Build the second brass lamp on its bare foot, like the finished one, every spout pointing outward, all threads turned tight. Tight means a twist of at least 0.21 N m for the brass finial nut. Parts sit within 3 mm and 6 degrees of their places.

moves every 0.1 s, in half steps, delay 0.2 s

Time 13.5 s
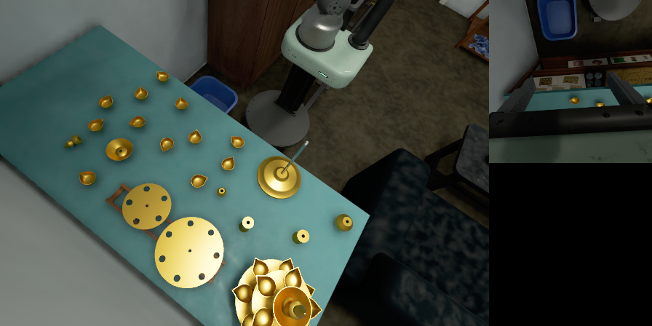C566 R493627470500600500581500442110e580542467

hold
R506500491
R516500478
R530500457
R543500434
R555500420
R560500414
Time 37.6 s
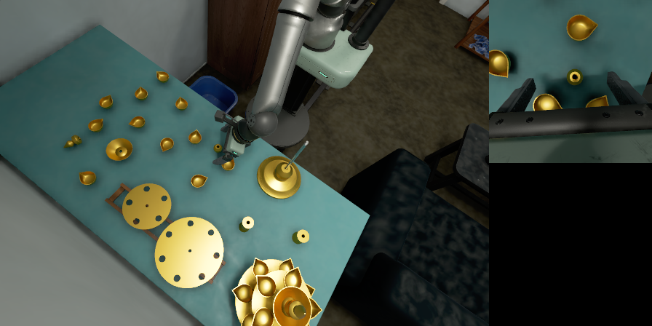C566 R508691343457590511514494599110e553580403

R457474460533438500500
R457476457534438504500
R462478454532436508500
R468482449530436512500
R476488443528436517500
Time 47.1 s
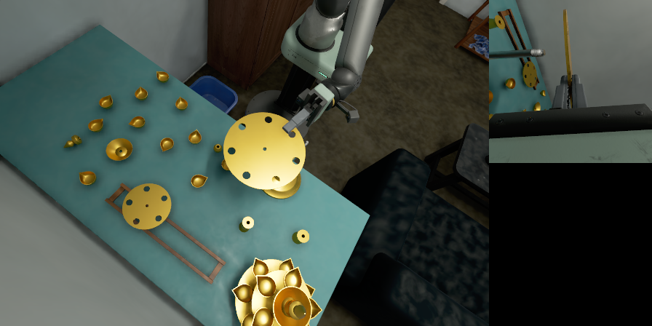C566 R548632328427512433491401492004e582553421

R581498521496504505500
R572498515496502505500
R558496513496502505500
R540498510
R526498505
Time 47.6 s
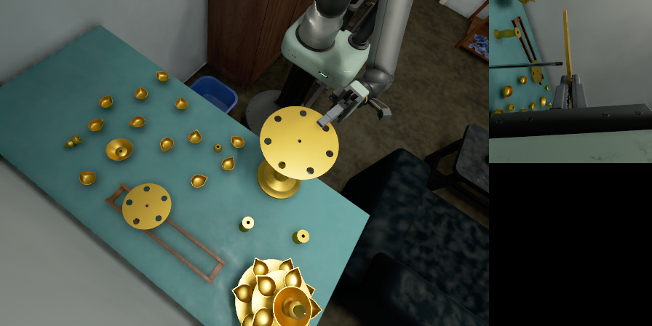C566 R570632334424511436492401493004e590553420

R512498503
hold
R500496500496502505500
R500496500495502506500
hold
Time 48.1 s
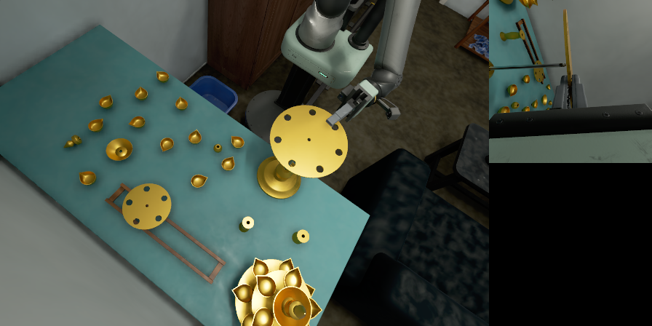C566 R575632335424511436492401493004e593553419

hold
hold
hold
R498492501
hold
hold
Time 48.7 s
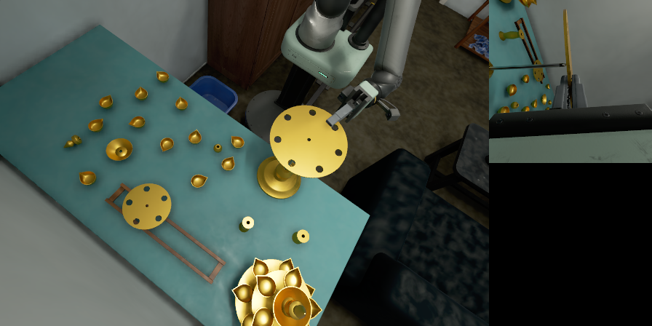C566 R575632335423510437492401494004e593553418

hold
R500496500495500506500
R500498500
R502502499
R503504500
R501504502
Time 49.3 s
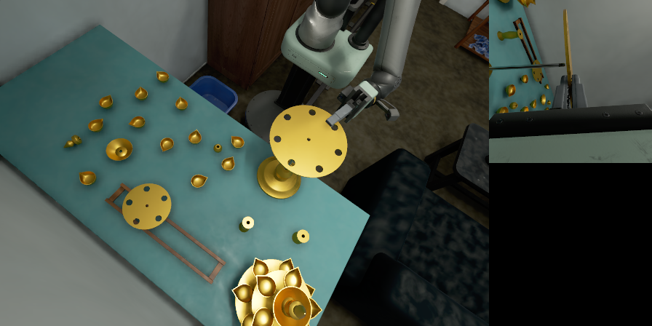C566 R574633335423509437493400494004e593554417

R500504500
R498504501
R499504498
R497504500
R499506498
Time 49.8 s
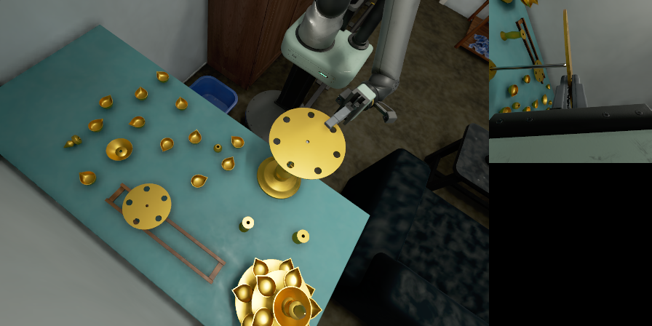C566 R575635335423509437493400494004e593555415

R500496500
hold
hold
hold
hold
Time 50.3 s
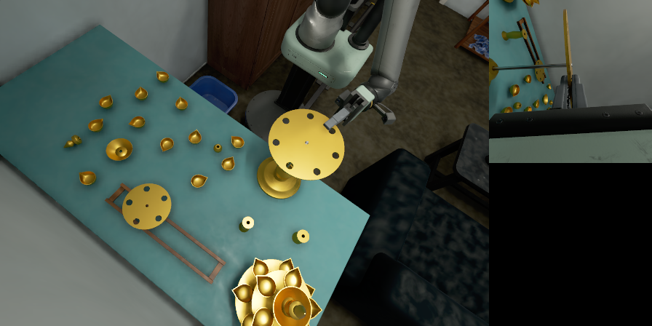C566 R575636334423509437493400494004e593556414

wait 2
R497498500
R497500500
R498504501
R500506500
R500504500496500505500
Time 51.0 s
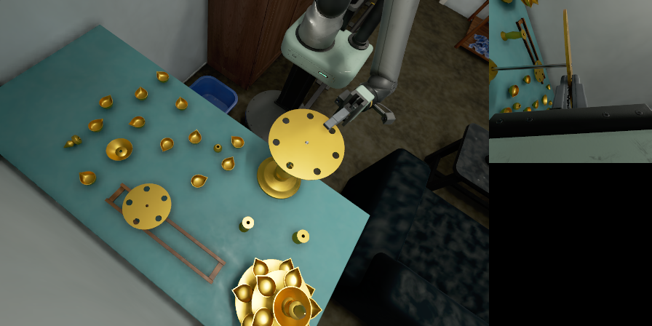C566 R574636334423508437494400495004e593556414

R500504500
R500504500
R500502500
hold
hold
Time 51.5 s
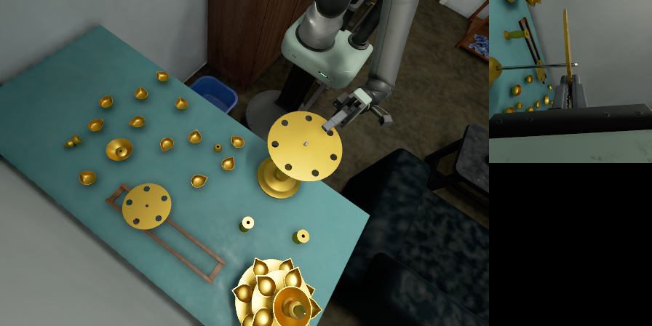C566 R575639335423509437494400494004e592558411

hold
R500504500
R500514500
R500528500495500506500
R500540500493500508500
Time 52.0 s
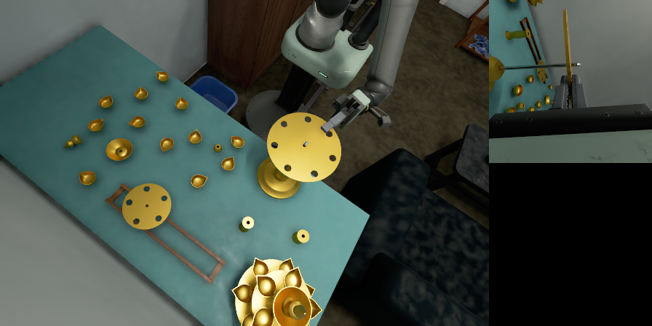C566 R575641335423509437494400494004e592558410

R498552501493500508500
R498554501
R497554500495500506500
R499552498493500508500
R499554498495500506500
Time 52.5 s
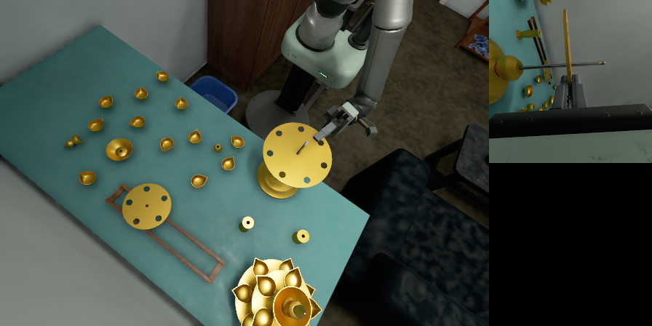C566 R575655335423505436496400497004e592568398

R497554500495500506500
R497554500493500508500
R497554500
R498548501495500506500e516546468
R497540500e529536475
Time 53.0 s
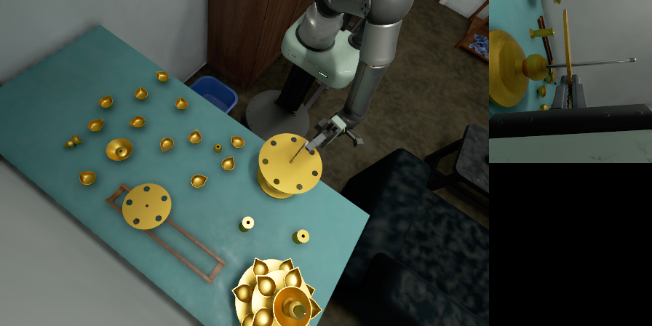C566 R575671335423500436500400500004e593584386

R497530500e522526483
R497520500e509518488
R497510500496500505500e504512492
R497502500e501506494
Re502502496
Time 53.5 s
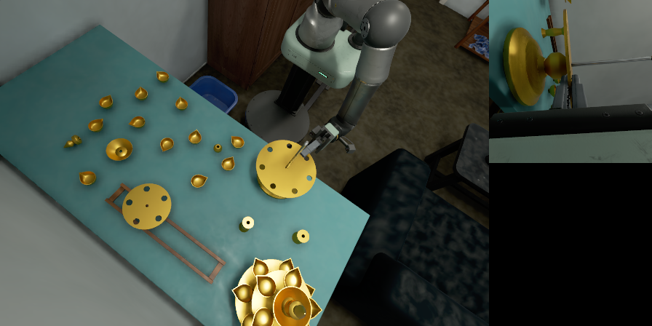C566 R574681335423499436500400500004e598594380

hold
hold
hold
R497498500500502500510
hold
hold
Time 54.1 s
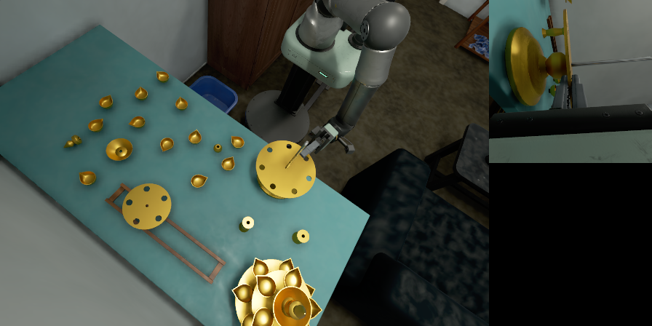C566 R574682335423499436501400500004e598595379

hold
hold
hold
hold
hold
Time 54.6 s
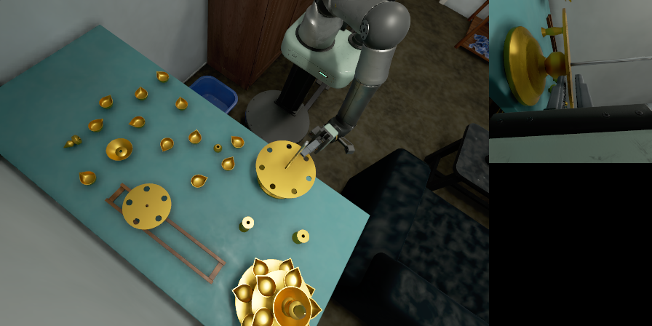C566 R574681335423499436501400500014e598594379

R502502499
hold
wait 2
R508500507500500500534e511496501
R515500513e525494503
R526498521e542490506
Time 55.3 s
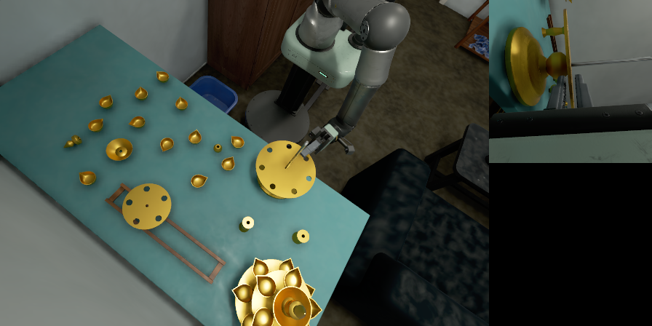C566 R574682334423499436501400500014e598595379

R534494524500498497500e550484509
R537486512500494490500e543466520
R536476490501490482500e518450529
R531460461500484470500
R523446437498478464500
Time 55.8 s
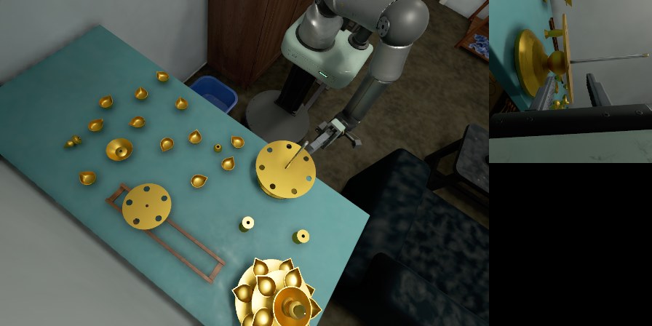C566 R581681339424500435499400500048e608591382

R518436425496476465500
R520430421496476468500
R516426422495476474500
R510424424496476478500
R503428422495474481500
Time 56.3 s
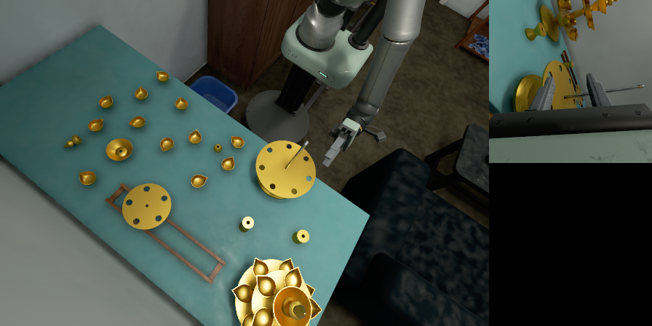C566 R589665322442520421468405500048e600570396

R496434420498474484500
R484452414506472485500
R475466411510470487500
R457482414514470489500
R443494423518470491500
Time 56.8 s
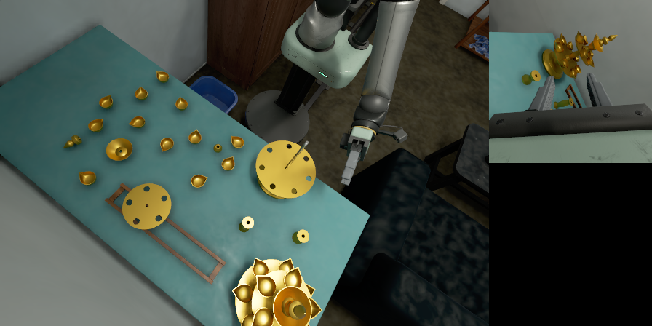C566 R589647300466528410453412491048e591561407

R427500435521472494500
R414504447520476497500
R405510465522482499500
R397516478523490500500
R397528491525496503500
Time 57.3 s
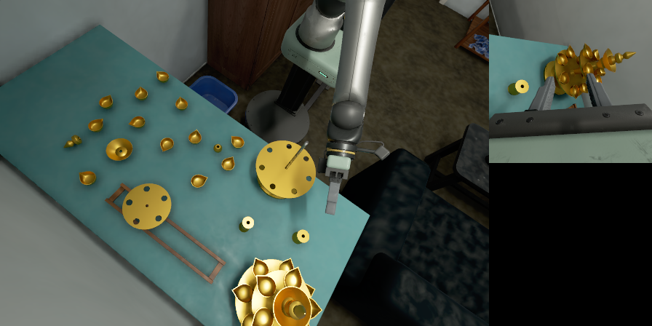C566 R572644280492545411453420464048e573566406

R400540501526500508500
R405550507526504505500
R411558513527510499500
R419570516526514488500
R436576519525516476500
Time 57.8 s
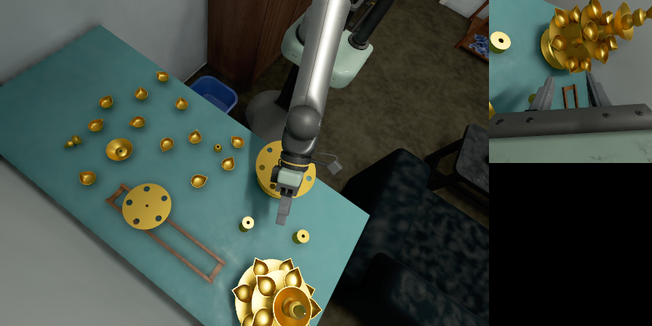C566 R545653278493565424456430444048e564574402

R452582519522514466500
R472578516518512454500
R482562516511508446500
R491544514505502441500
R491522514498498441500
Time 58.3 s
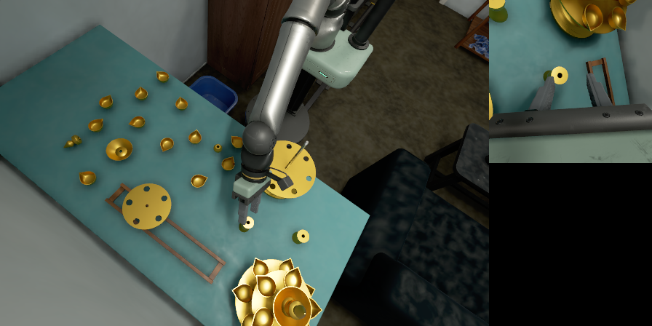C566 R529674283505581441434459437048e554590395

R488506514494498446500
R490496513494498459500
R493496508495496474500
R495498504495498486500
R498500501
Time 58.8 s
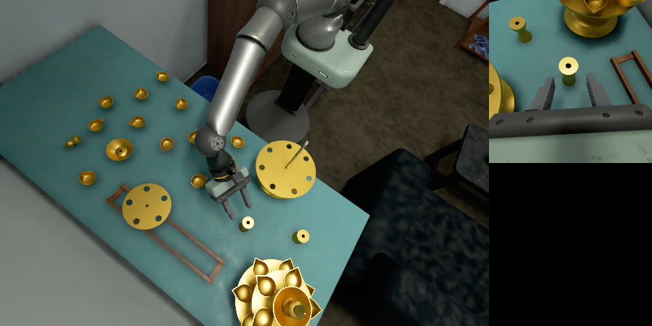C566 R526680287542570442422494437048e537609398

R503498500500500500500
R502500499
hold
R500502500
R504508495
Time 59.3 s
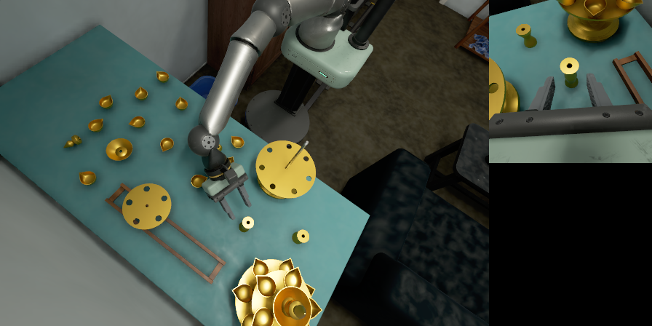C566 R526680288548564441423499436048e535612399

R510518490
R515532483502500499500
R519542478
R519544475
R520540477
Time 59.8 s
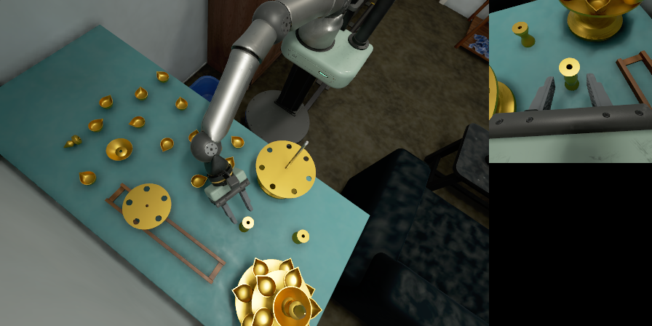C566 R528685285549565441423500436048e536615397

R515534481
R514528482
R509520488
R507512492
R503504498
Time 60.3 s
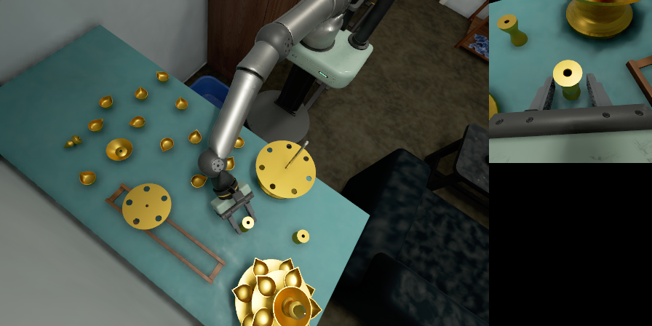C566 R533695279549565441423500436048e540626391

hold
hold
hold
R500500500500500500460
R500500500500500500460
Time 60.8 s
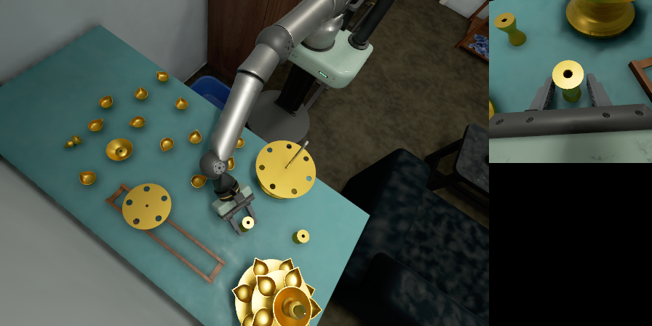C566 R533696279548565441423500436048e541627391

R500500500500500500467
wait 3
R500490500
R500476500
R502450503499496498500
R507428510499492498500
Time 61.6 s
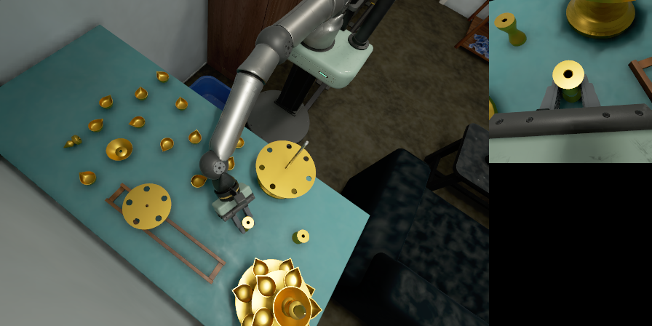C566 R533695279548565441423500436027e541627391

R512412519500486500500
R519402525500478500500
R523396530500474500500
R524396535500474500500
R524396537500474500500
